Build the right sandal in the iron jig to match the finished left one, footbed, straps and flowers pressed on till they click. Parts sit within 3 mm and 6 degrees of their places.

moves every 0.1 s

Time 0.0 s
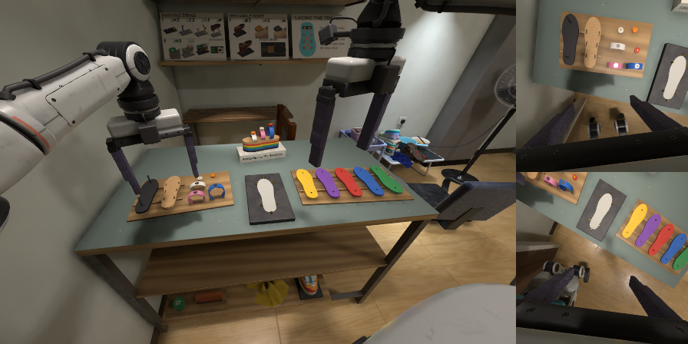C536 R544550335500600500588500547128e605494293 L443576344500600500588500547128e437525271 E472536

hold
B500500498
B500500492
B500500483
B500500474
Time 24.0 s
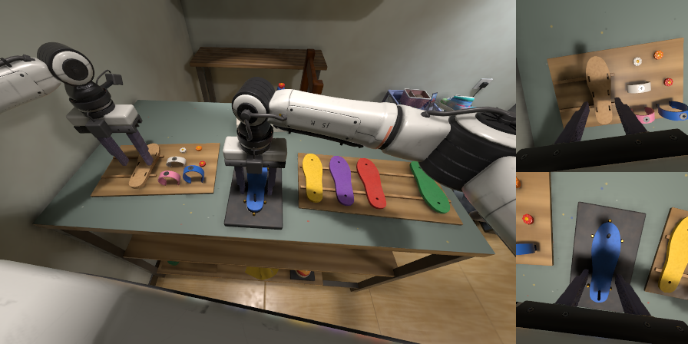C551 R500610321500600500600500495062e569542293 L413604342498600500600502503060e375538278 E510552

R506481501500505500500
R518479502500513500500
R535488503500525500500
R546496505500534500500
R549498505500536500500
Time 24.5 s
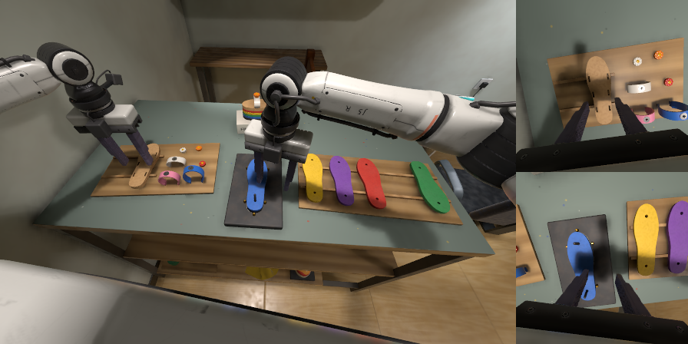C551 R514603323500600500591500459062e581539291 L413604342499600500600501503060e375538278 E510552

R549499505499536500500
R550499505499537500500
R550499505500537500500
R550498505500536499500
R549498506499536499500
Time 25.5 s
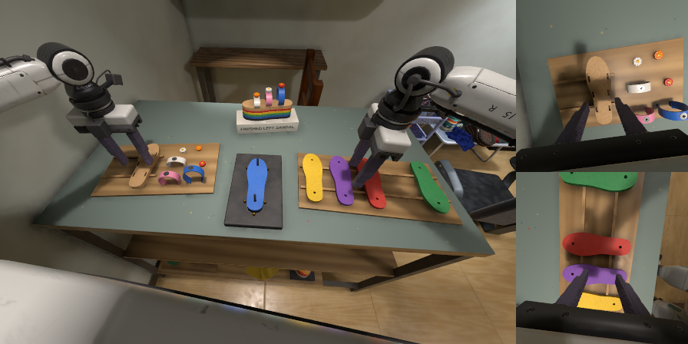C551 R566601329499600500481500402062e616539270 L413604342499600500600501503060e375538278 E510552

R549498505500537499500
R549498505500537500500
R550499505500536500500e511496486
R550499506500536499500e509493488
R549498506500536499500e507495490
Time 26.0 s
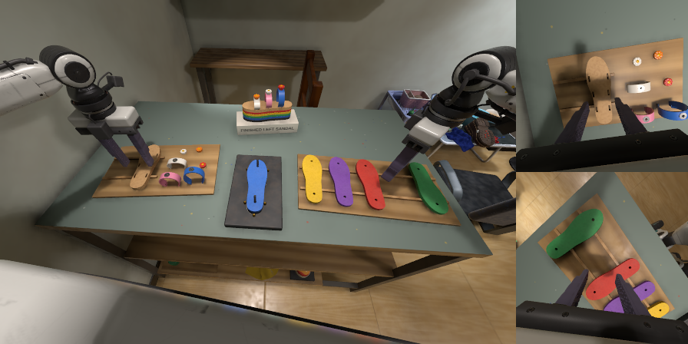C551 R597601332499600500417499444062e622539262 L413605343499600500600501503060e375539278 E510552

R549498506500536500500
R548498505500535500500
R547499505500534499500
R538504504501527499500 L500500500
R523514503501516499500
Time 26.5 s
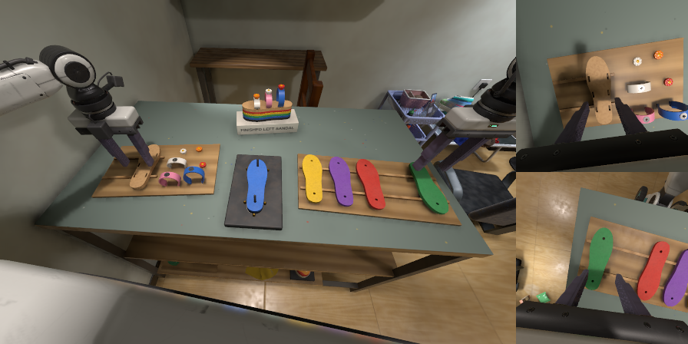C551 R622601335499600500400499505062e624538260 L413605342498600500600502503060e375539278 E510552

R511515501500508499500
R503508501
hold
hold
R499510500500499499500
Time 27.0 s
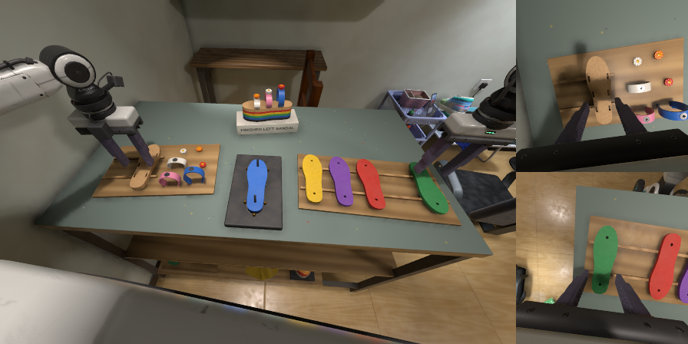C551 R625605335500600500401500512062e623539260 L413605342498600500600502503060e375539278 E510552

R499520500499499498500
R499521500499500498500
R500515501500500499460
R500508500500500500460
R500503500500500500460
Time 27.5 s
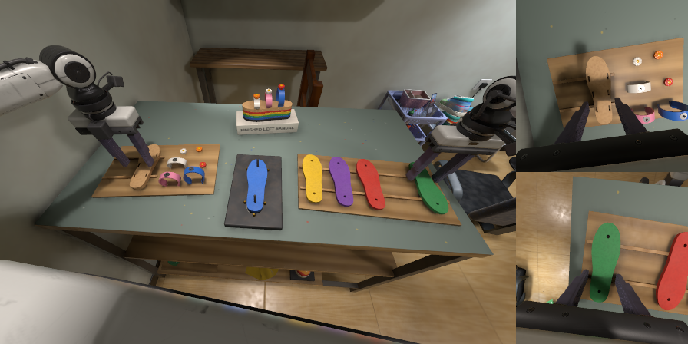C551 R625614335502600499401502512062e622543261 L413605342498600500600502503060e375539278 E510552

hold
R501500500500500500460
R501500500500500500490
R499498500500499500490
R494490499500495500490
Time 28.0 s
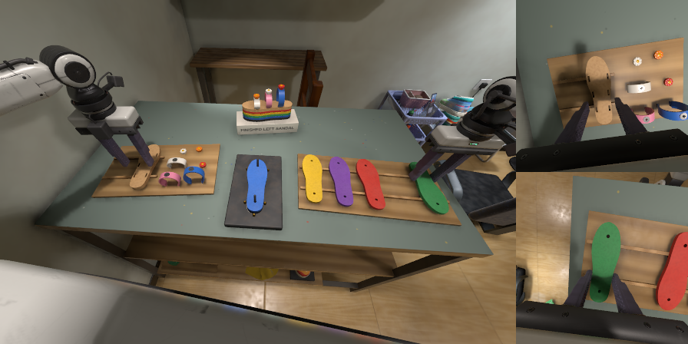C551 R625614335502600499401502511046e623543261 L413605342498600500600502503060e375539278 E510552

R486482498500490500500
R473484497499480500500
R462491495499470500500
R457495495499465501500
R456496494499464501500
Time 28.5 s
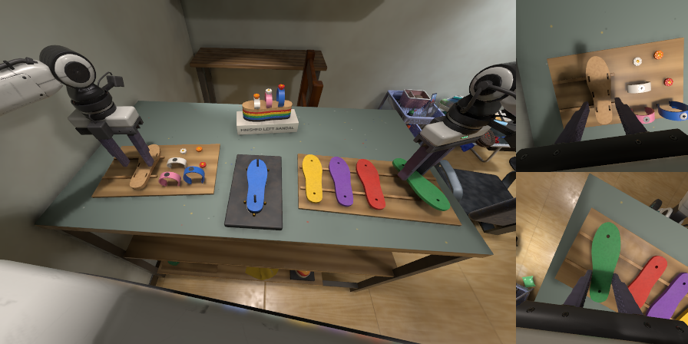C551 R609607333502600500406502467046e623541260 L413605342498600500600502503060e375539278 E510552

R455495494499464501500
R454495494499464501500
R454495494499464501500
R455496494499464501500
R455496494499465501500
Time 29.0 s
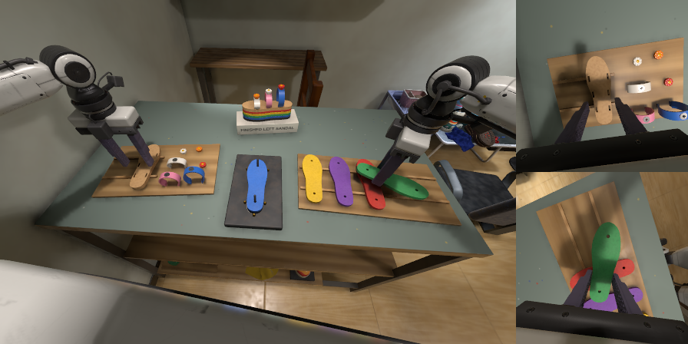C551 R583604330502600500449501414046e620540265 L413605342498600500600502503060e375539278 E510552

R455495494499465501500
R455495494499464501500
R455495494500464501500e484495517
R455495494500464500500
R455495494500464500500
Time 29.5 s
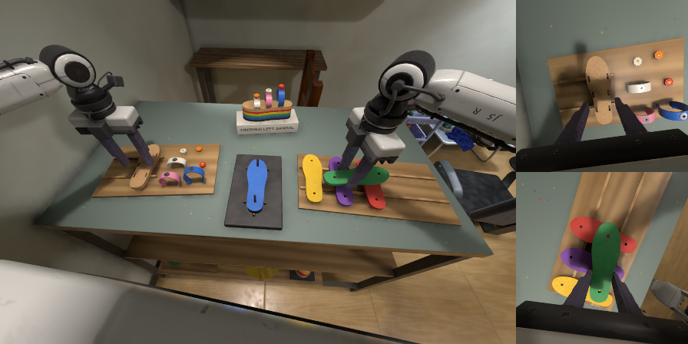C551 R558601327502600500517500401046e611539274 L413605342498600500600502503060e375538278 E510552

R455496494499465501500
R455495494499465501500
R455495494500464501500
R455495494500464501500
R455495494500464500500
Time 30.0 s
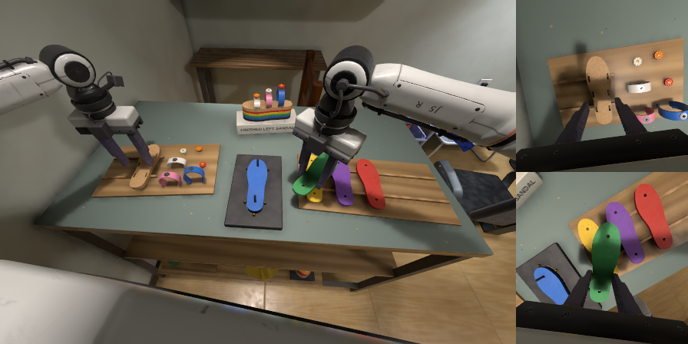C551 R533599323501600500576499435046e597538285 L413604342498600500600502503060e375538278 E510552

R456495494500465500500
R459496495500467501500
R463497496500470501500
R472501497500478501500
R482505497500486500500
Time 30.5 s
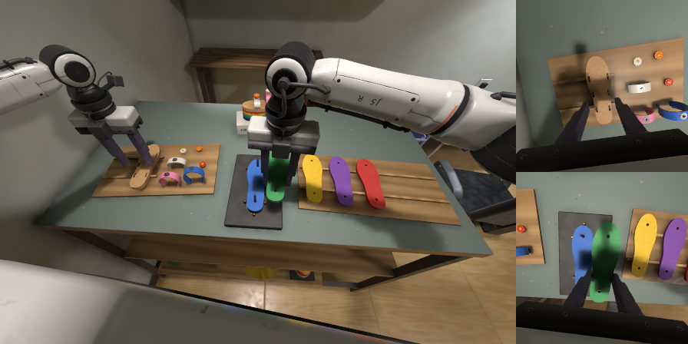C551 R512597320501600500599499488046e580536291 L413605342498600500600502503060e375538278 E510552

R492504498500493500500
hold
hold
hold
hold
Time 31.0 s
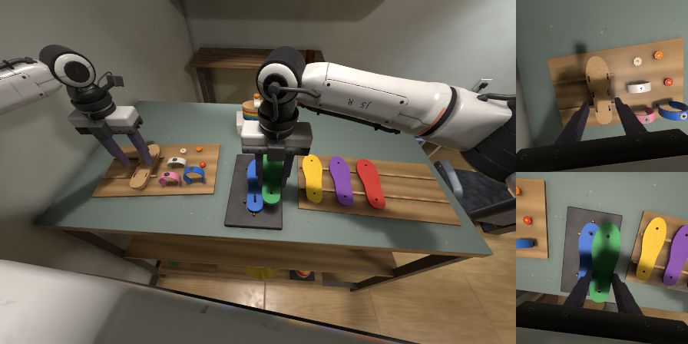C551 R510598320500600500600500494046e579537292 L413605342498600500600502503060e375538278 E510552

R489501502
R479502503501500500500
R477502503
R481502503501500501500
R488504502
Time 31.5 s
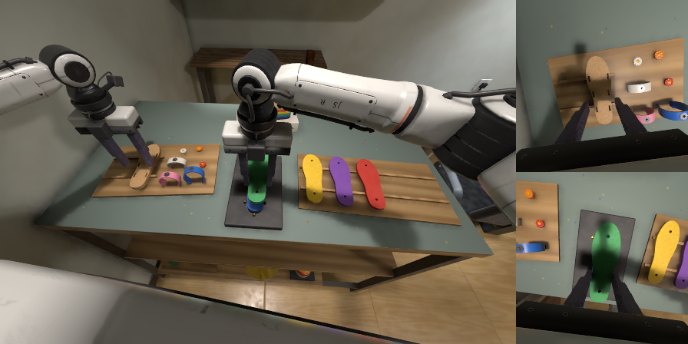C551 R500600321500600501600500494046e570537293 L413605342498600500600502504060e375538278 E510552

R495507500
R499511500
R501514500
R501516500
R500517500500500500516
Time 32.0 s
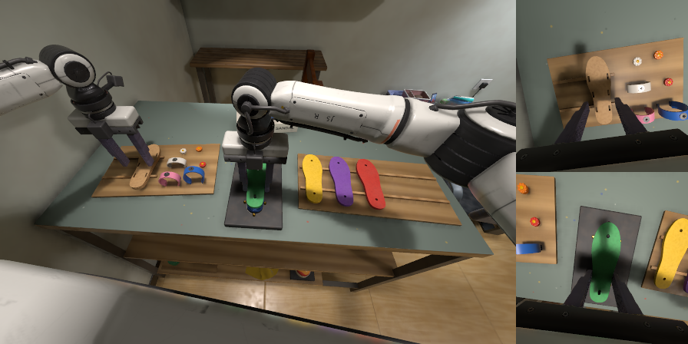C551 R500607321500600501600500494046e570540293 L413605342498600500600502503060e375538278 E510552

R500511500
hold
hold
hold
hold
R500498500
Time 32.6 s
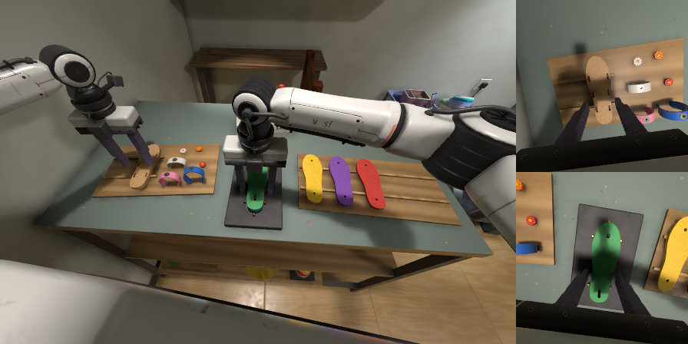C551 R500609321500600501600500494062e570542293 L413605342498600500600502503060e375538278 E510552

R501487500
R504477501
R517478503
R533484506500501500500
R544491508500502500500
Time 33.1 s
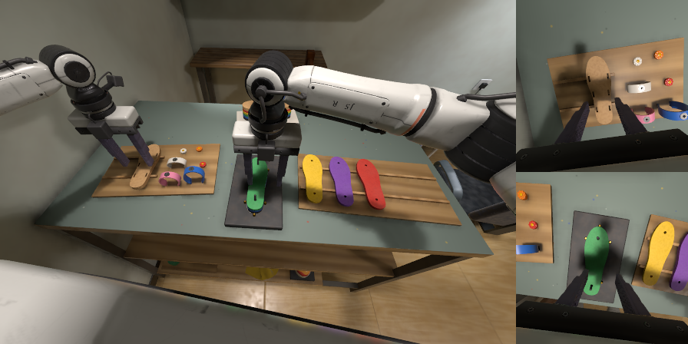C551 R508600323500600501600500493062e577537292 L413605342499600500600501503060e375538278 E510552

R548497510500502500500
R550500510499502500500
R550501509499503500500
R547503509
R542507508500502499500
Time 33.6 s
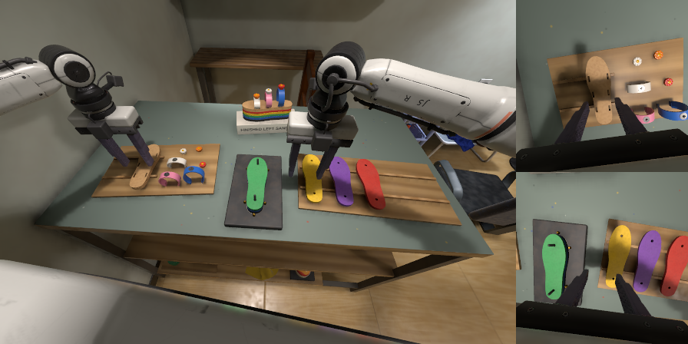C551 R534599328499600501599501489062e596537285 L413604342499600500600501503060e375538278 E510552

R527513505
R511518502
R502513501
hold
hold
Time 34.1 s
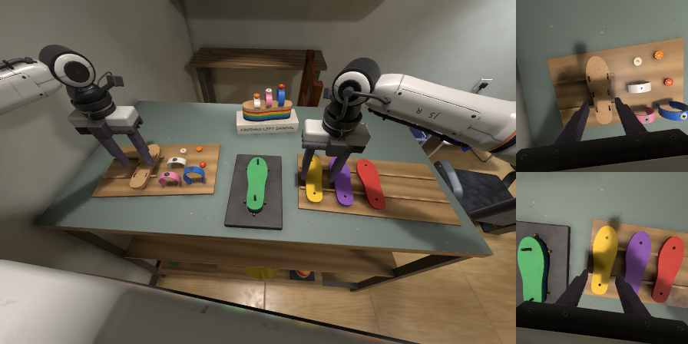C551 R542605330500600501599500488062e600540282 L413605342498600500600502503060e375538278 E510552

R500510499
R499519499
R499520500
R500515501
R500508500
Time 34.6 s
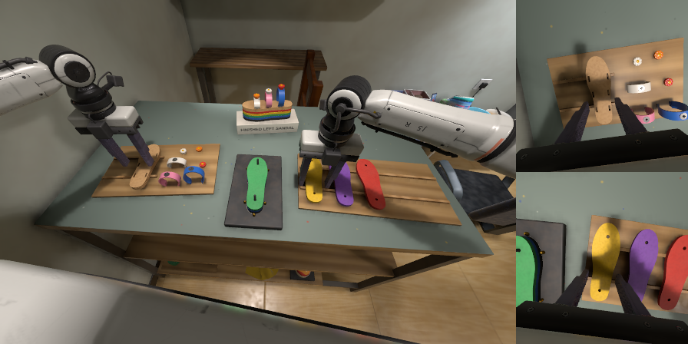C551 R542613329500600501599500488062e600544282 L413605342498600500600502503060e375538278 E510552

hold
R500500500
R500500500500500500460
R500500500500500500460
R500500500500500500460
hold
R500500500500500500460
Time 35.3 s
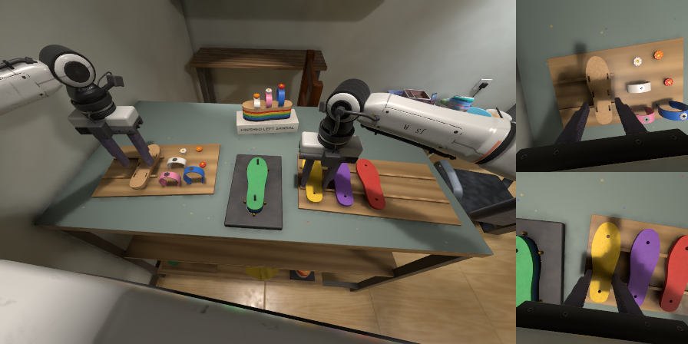C551 R542614329500600501599500488046e600544282 L413605342498600500600502503060e375538278 E510552

R500500500500500500490
R499498500500500500490
R497489499500500500490
R492480497
R478479494500499500500
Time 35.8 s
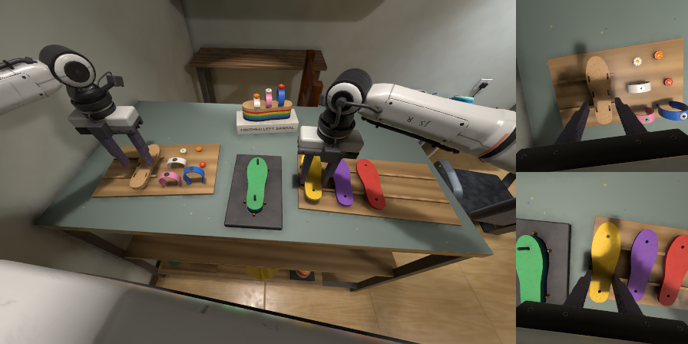C551 R539608329500600501599500488046e600542282 L413604342498600500600502503060e375538278 E510552

R465482491500498500500
R458483489500497500500
R457483488499497500500
R459484489499498500500
R463486490500498501500
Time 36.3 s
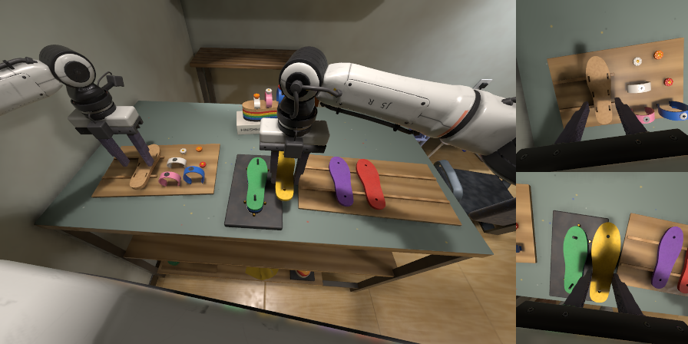C551 R516599322500600500600500493046e585537290 L413605342498600500600502503060e375538278 E510552

R473493492
R483500495
R492503498
hold
hold
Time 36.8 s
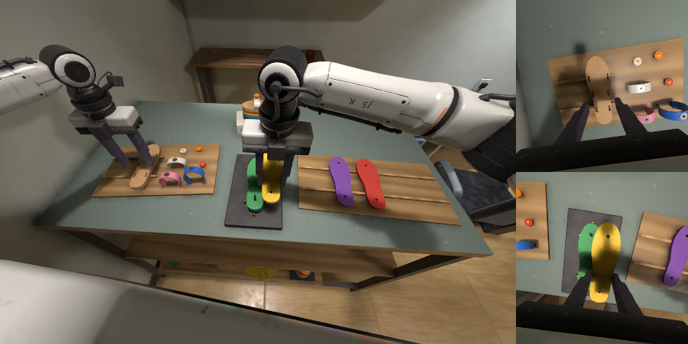C551 R510598321499600500600501494046e579537291 L413605342498600500600502503060e375538278 E510552

hold
R490500501
R481501502499500499500
R478502502
R481503501
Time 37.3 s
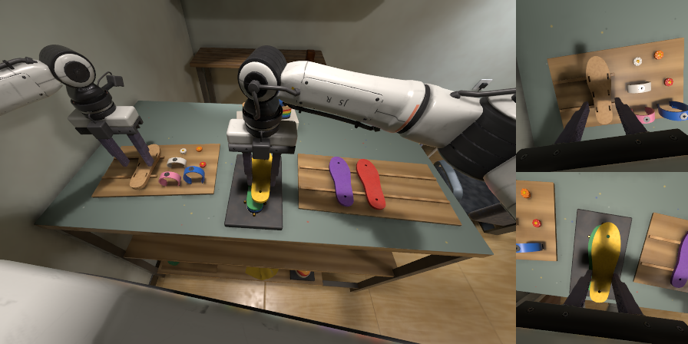C551 R502599321501600499600499494046e572537293 L413605342498600500600502504060e375538278 E510552

R488505501
R495506501
R499507500
R500509500
R500513500
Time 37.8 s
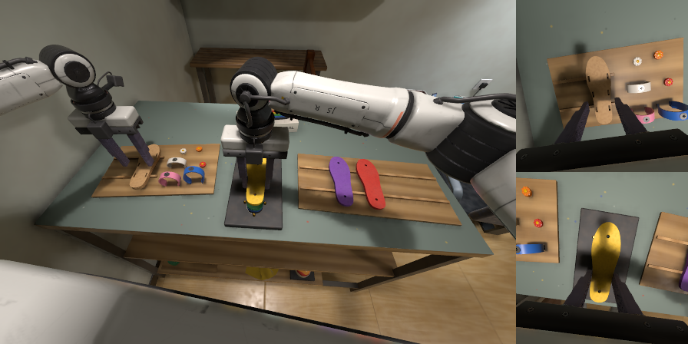C551 R500603322500600500600500494046e569538293 L413604342498600500600502503060e375538278 E510552

R500515500500500500516
R500510500
hold
hold
R501498500
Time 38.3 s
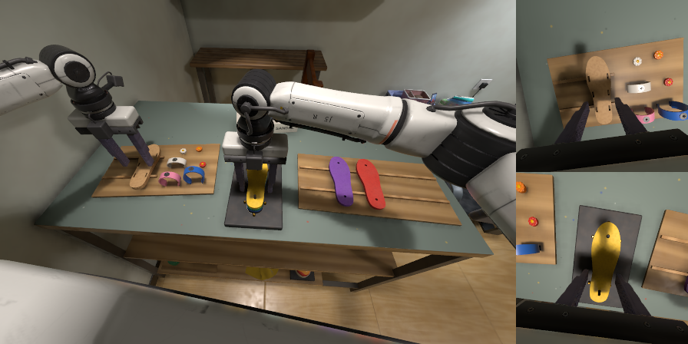C551 R500607321500600500600500494062e569541293 L413605342498600500600502503060e375538278 E510552

R503488500
R509479500
R525483501
R542493502
R551498502500501500500
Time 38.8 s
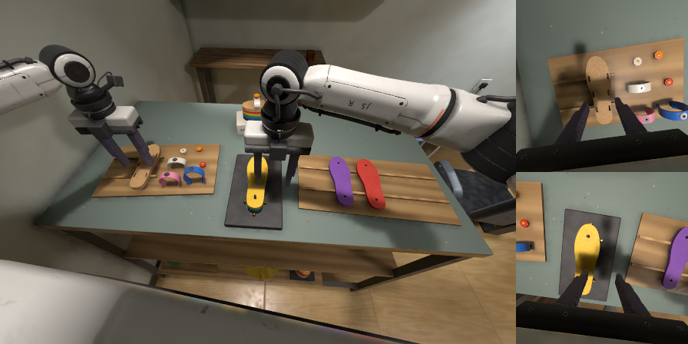C551 R514600322500600500600500494062e579537291 L413605342499600500600501503060e375538278 E510552

R553499502
R552500502499501499500
R552500502499501499500
R552500502500501500500
R552500502500501500500
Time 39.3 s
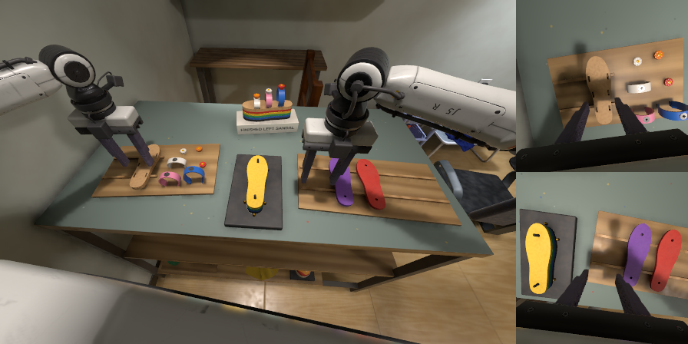C551 R543600323500600500600500492062e602537281 L413605342499600500600501503060e375538278 E510552

R553500502500501499500
R552500502499502499500
R552500502
R552500502500501499500
R550500502
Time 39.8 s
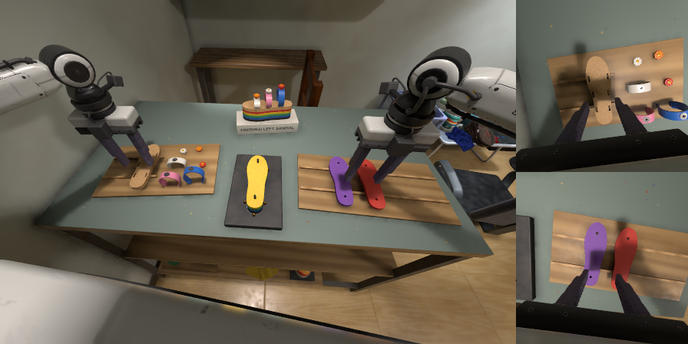C551 R572600324500600500599500489062e618537267 L413605342499600500600501503060e375538278 E510552

R546502502500501500500
R531510501
R514516501
R505512501
hold
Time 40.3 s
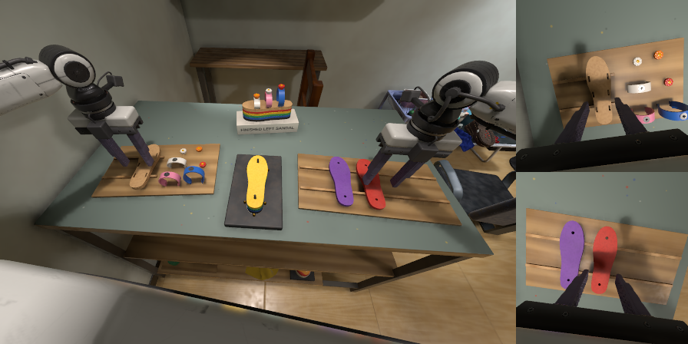C551 R584605325500600500599500489062e623539261 L413605342498600500600502503060e375538278 E510552

hold
hold
hold
R499508499501500500500
R499515499501501501500
R500516499
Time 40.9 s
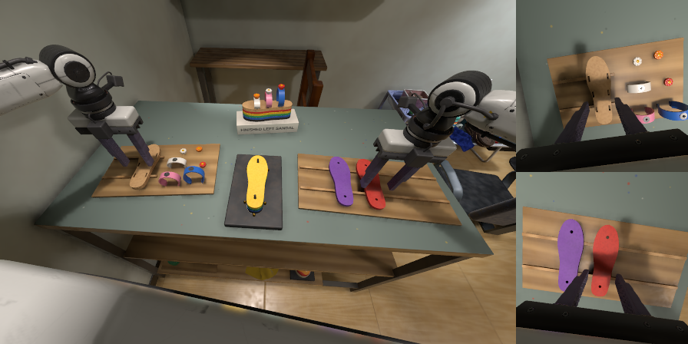C551 R583608325500600501599501488062e623540260 L413605342498600500600502503060e375538278 E510552

R500514500
R499512500501500500500
R499510500
R501506500
R501502500
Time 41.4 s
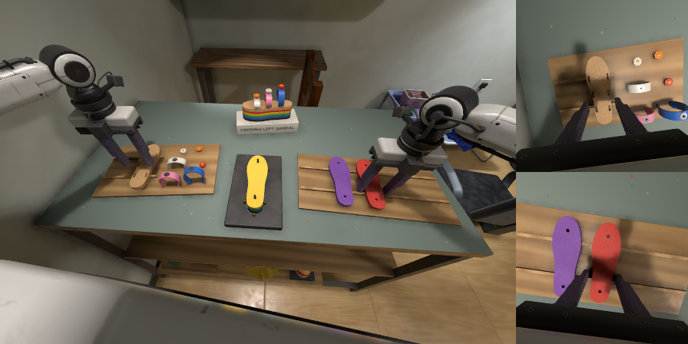C551 R583614325499600502599501488062e623543260 L413605342498600500600502503060e375538278 E510552

R500500500
R500500500500500500460
R500500500500500500460
R500500500500500500460
R499500500500500500460
R500500500500500500490
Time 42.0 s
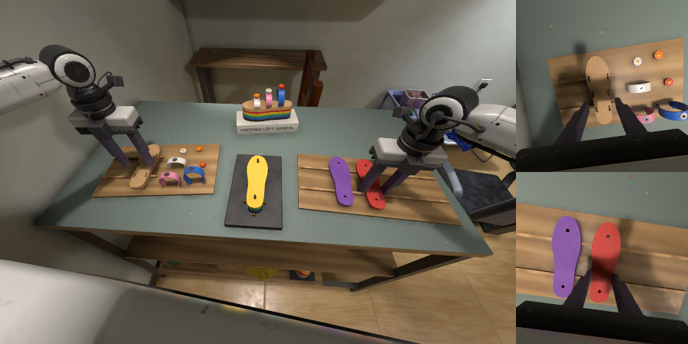C551 R583614324500600501599501488046e623543260 L413605342498600500600502503060e375538278 E510552

R500500500500500500490
R497494500500500500490
R492484500
R480481499
R464486498499499500500
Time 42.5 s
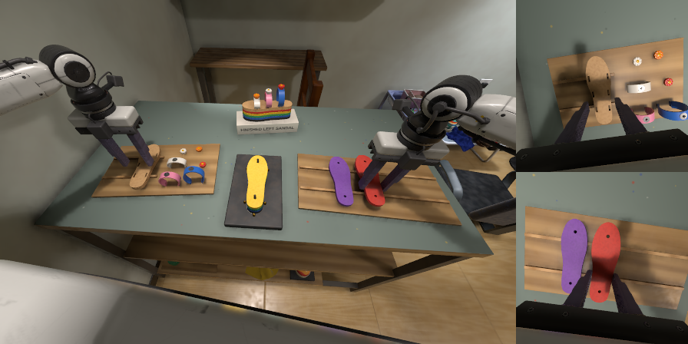C551 R579608324499600502599501488046e622541262 L413604342498600500600502503060e375538278 E510552

R453490498
R448491497500498500500
R448492497
R448492497e474495525
R448492498499499501500
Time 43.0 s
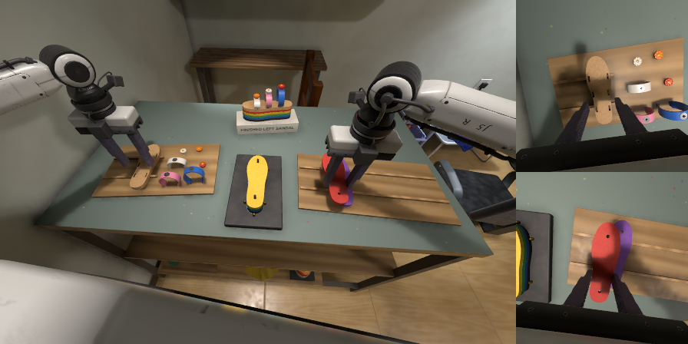C551 R551603323500600501599500490046e610540275 L413605342498600500600502503060e375538278 E510552

R448491498
R449492497500499500500
R449491497500498500500
R450491498
R452492498500499500500
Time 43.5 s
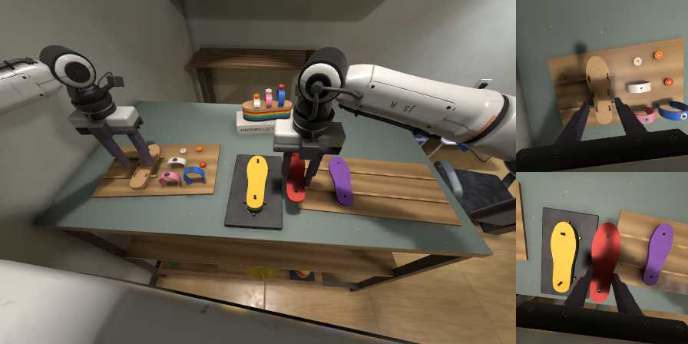C551 R522599321500600500600500493046e589538288 L413605342498600500600502503060e375539278 E510552

R461496498
R474502499
R486504500
hold
R499500500
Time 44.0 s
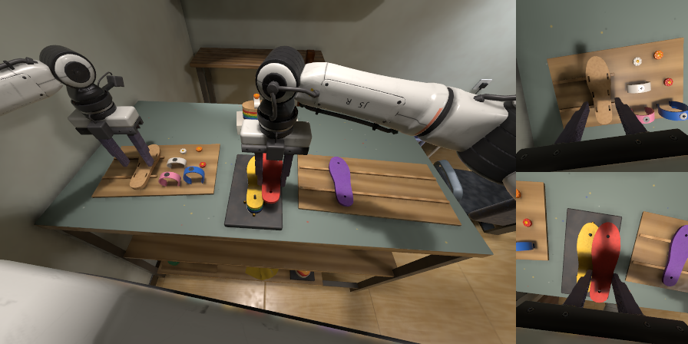C551 R510599321500600500600500493046e578537292 L413605342498600500600502503060e375539278 E510552

R500500500
hold
R494501500500499500500
R483501501
R477502501501500500500 L500506500500500499500
R479503501 L500517500
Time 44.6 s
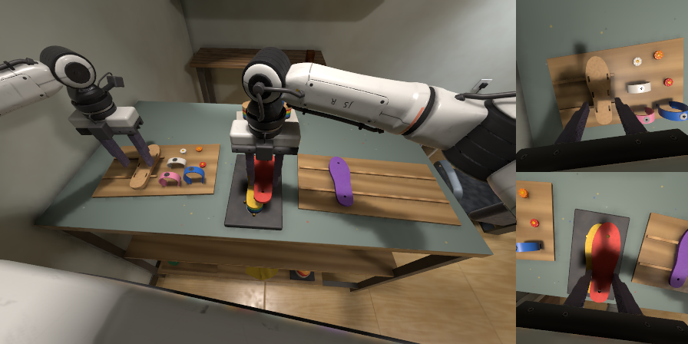C551 R503599321500600500600500494046e573537293 L413606343499600500600501503060e375539278 E510552

R486504501 L500521500500500499500
R494506500 L500519500
R499509500 L500512500500500500460
R500512500 L500505500500500500460
R500511500500499500516 L501501500500500500460
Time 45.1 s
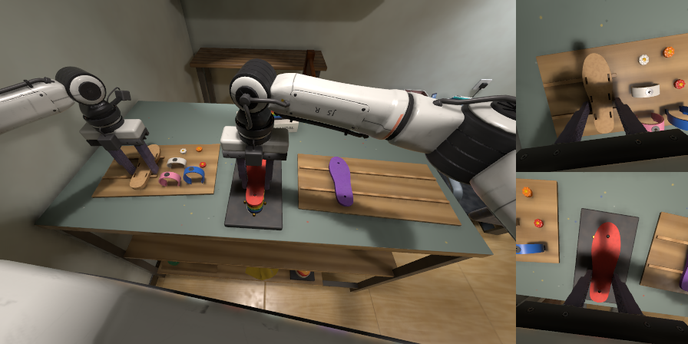C551 R500603321500600501600500494046e569539293 L413614343500600500600500504060e375541278 E510552

L500500500
R500501500
hold
hold
hold
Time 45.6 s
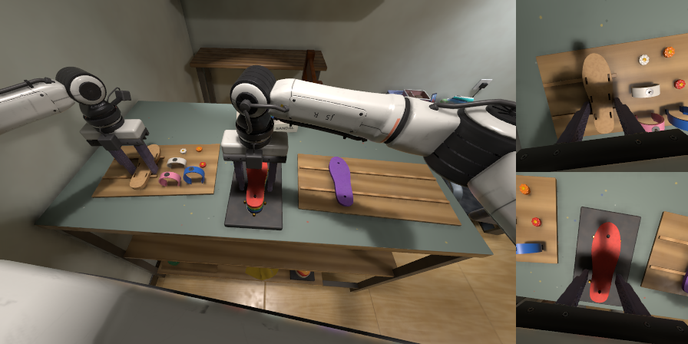C551 R500605321500600501600500494062e569540293 L413614343500600499600500504047e375541278 E510552

L500500500500500500460
L500500500500500500490
L500492500500500500490
L500478500500500500490
R501493500 L503467499
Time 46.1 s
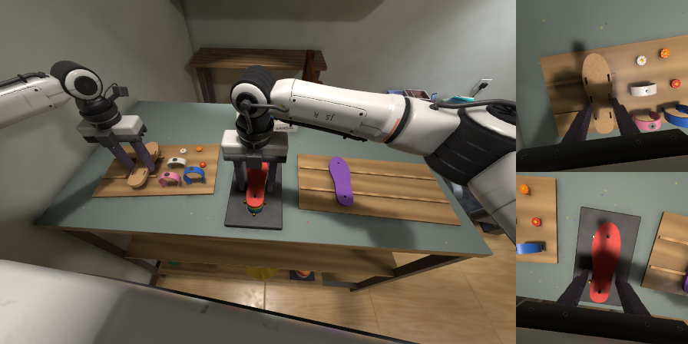C551 R500605321500600501600500494062e569540293 L413609343500600500600500503046e375540278 E510552

R503481500 L507462498
R513474498500500500540 L519465495500501500500
R529474495500500500540 L536475491500502500500
R542477494500500500540 L548486489
R547480494499500500540 L555495488499502500500e517500523
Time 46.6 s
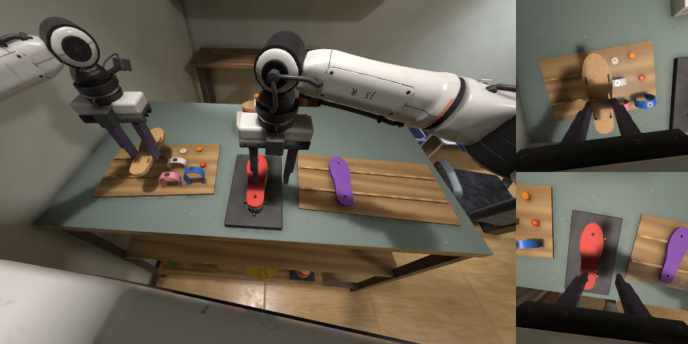C551 R511593320500600502600500494072e581534291 L427594339500600500600500502046e378538284 E510552

R548481493499500500540 L556500486e519499524
R549481493499500500534 L556500486500502499500
R549481493 L556500486500503499500
R548480493e536483477 L556499487
R548480493e535481474 L555500487500502499500
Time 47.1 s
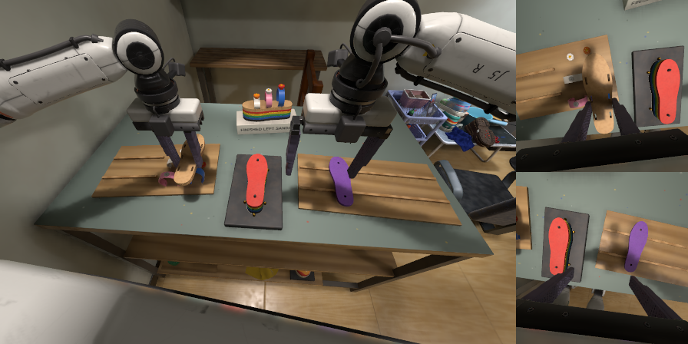C551 R538582316499600501600501494128e604529280 L459593331500600500600500498046e393538298 E510552

R549480493e532487473 L555500487500502499500
R545482493e527494475 L555500487500502499500
R539485494e521490477 L554500487500502500500
R529489496e515487481 L543505489
R518493498e507490489 L525513494501501499500
